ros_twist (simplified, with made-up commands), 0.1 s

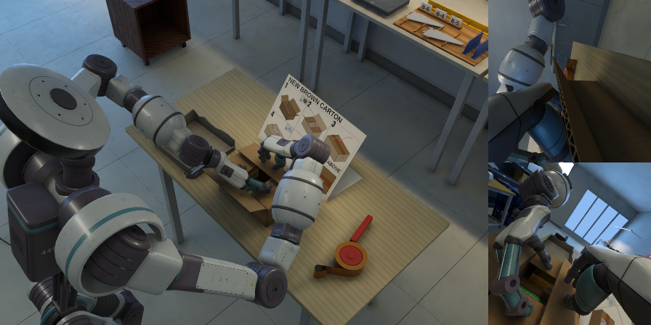R 704 -8 156, 1 26 -97, -3 97 26, 23, tips 17 37 153, 31 80 155, 6 80 154. L 628 -9 128, 77 -4 -64, 1 100 -5, 111, tips 22 5 153, 30 -126 155, 5 -126 154. Base. Camera -102 -838 1483, 42 51 -75, 76 -65 -1

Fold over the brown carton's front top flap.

right_twist: {linear: {x: -0.010, y: -0.001, z: -0.049}, angular: {x: 0.00, y: 0.00, z: 0.00}}
right_gripper: {position: 0.024}
right_thumb: {thumb_x: 0.000, thumb_y: 0.000, thumb_z: 0.000}
right_index: {index_x: 0.000, index_y: 0.000, index_z: 0.000}
right_middle: {middle_x: 0.000, middle_y: 0.000, middle_z: 0.000}
left_twist: {linear: {x: 0.000, y: 0.000, z: 0.000}, angular: {x: 0.00, y: 0.00, z: 0.00}}
left_gripper: {position: 0.111}
left_thumb: {thumb_x: 0.000, thumb_y: 0.000, thumb_z: 0.000}
left_index: {index_x: 0.000, index_y: 0.000, index_z: 0.000}
left_middle: {middle_x: 0.000, middle_y: 0.000, middle_z: 0.000}
cmd_vel: {linear: {x: 0.000, y: 0.000}, angular: {z: 0.00}}
